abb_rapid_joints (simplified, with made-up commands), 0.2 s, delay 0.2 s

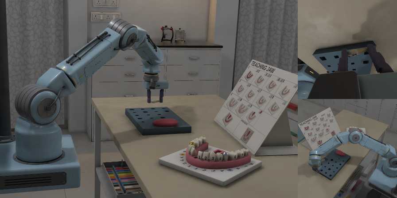R joints -27 54 27 69 -44 74 -58, 550 413 57, -1 0 -100, 100 3 -1, 45. Torso joints 523. Base. Camera 41 -1372 494, 26 94 -23, 96 -26 3
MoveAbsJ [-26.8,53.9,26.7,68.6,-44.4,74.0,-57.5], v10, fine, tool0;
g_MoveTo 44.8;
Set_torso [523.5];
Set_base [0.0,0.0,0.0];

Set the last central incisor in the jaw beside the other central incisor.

MoveAbsJ [-31.9,49.0,22.8,74.1,-39.0,71.2,-31.4], v200, fine, tool0;
g_MoveTo 38.8;
Set_base [0.0,0.1,0.0];
